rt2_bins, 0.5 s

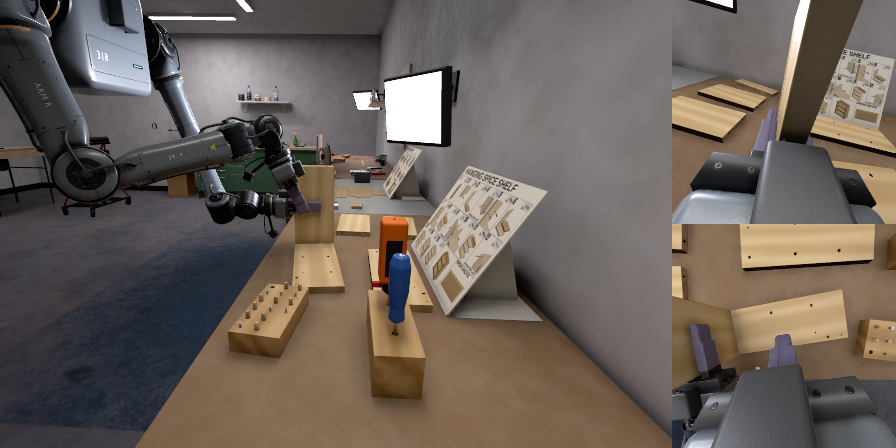R 518 -37 1026, 42 4 -90, 9 -100 0, 0. L 547 116 999, 100 9 -1, 9 -100 0, 22. Base. Camera 596 -861 1227, 1 96 -28, 100 -1 2

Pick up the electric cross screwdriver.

0 146 90 136 129 123 123 146 128 128 137 127 128 128 255 128 128 128
